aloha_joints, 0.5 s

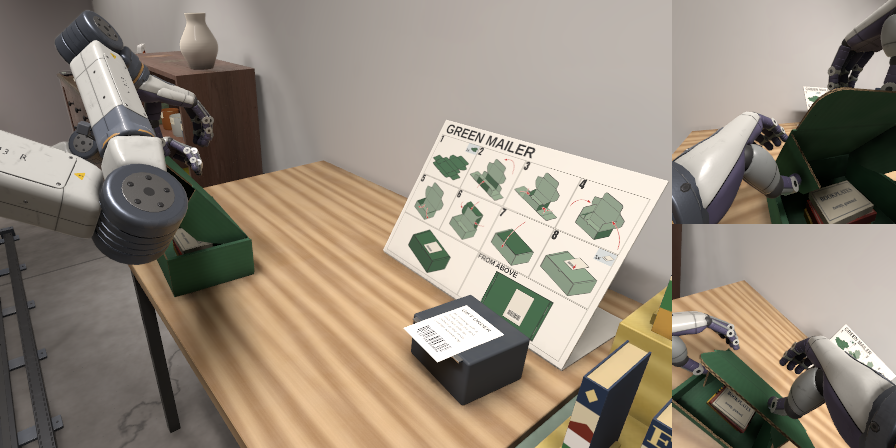R joints 58 24 -51 123 29 -110 60, 515 -64 1048, 11 0 -99, 99 4 11, 51, tips 14 13 125, 21 78 125, 4 79 125, -12 79 122, -27 82 109. L joints 8 19 -18 111 56 -36 12, 544 40 947, 23 -79 -57, -87 9 -48, 52, tips 15 -11 123, 21 -78 125, 4 -78 125, -13 -79 122, -28 -80 110. Torso joints 713. Base. Camera 209 -900 1293, 56 70 -44, 78 -63 0
[0.141, 0.338, -0.310, 1.938, 0.971, -0.633, 0.203, 0.55, 0.015, -0.011, 0.123, 0.021, -0.078, 0.125, 0.004, -0.078, 0.125, -0.013, -0.079, 0.122, -0.028, -0.080, 0.110, 1.004, 0.413, -0.898, 2.144, 0.499, -1.912, 1.042, 0.53, 0.014, 0.013, 0.125, 0.021, 0.078, 0.125, 0.004, 0.079, 0.125, -0.012, 0.079, 0.122, -0.027, 0.082, 0.109, 0.713, 0.000, 0.000, 0.000]

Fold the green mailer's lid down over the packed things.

[0.204, 0.463, -0.287, 1.881, 1.197, -0.656, 0.066, 0.72, 0.015, -0.004, 0.124, 0.021, -0.090, 0.125, 0.004, -0.090, 0.125, -0.013, -0.090, 0.122, -0.027, -0.091, 0.109, 0.935, 0.402, -0.974, 2.217, 0.401, -1.954, 1.135, 0.66, 0.016, 0.004, 0.124, 0.021, 0.086, 0.125, 0.004, 0.086, 0.125, -0.012, 0.086, 0.122, -0.027, 0.088, 0.109, 0.714, 0.000, 0.000, 0.000]
